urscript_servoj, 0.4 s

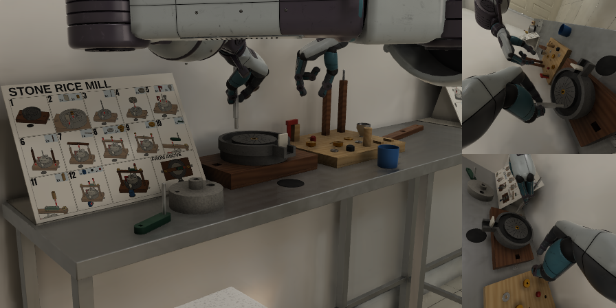R joints 118 62 -91 117 75 -50 9, 705 -183 207, 16 -5 -99, 65 76 6, 16, tips 21 33 153, 23 84 155, 9 55 93. L joints 116 54 -94 118 67 -32 -26, 730 66 209, 63 -7 -77, 0 100 -9, 0, tips 23 -46 152, 25 -72 154, 9 -56 79. Torso joints 430. Base. Camera -373 957 419, 76 -60 -25, -62 -78 0
servoj([2.0581, 1.0793, -1.5916, 2.0502, 1.3075, -0.8680, 0.1548]) # right
rq_move(220) # right
set_thumb([0.021, 0.033, 0.153]) # right
set_index([0.023, 0.084, 0.155]) # right
set_middle([0.009, 0.055, 0.093]) # right
servoj([2.0279, 0.9464, -1.6443, 2.0665, 1.1713, -0.5546, -0.4533]) # left
rq_move(255) # left
set_thumb([0.023, -0.046, 0.152]) # left
set_index([0.025, -0.072, 0.154]) # left
set_middle([0.009, -0.056, 0.079]) # left
set_torso([0.430])
set_base([0.000, 0.000, 0.0000])

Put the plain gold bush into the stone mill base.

servoj([2.0794, 1.1929, -1.5389, 2.0050, 1.5162, -0.9581, 0.0946]) # right
rq_move(221) # right
set_middle([0.009, 0.054, 0.092]) # right
servoj([1.9781, 0.8253, -1.6060, 2.0414, 1.0201, -0.6069, -0.3021]) # left
set_thumb([0.026, -0.064, 0.146]) # left
set_index([0.027, -0.054, 0.148]) # left
set_base([0.000, 0.000, 0.0003])
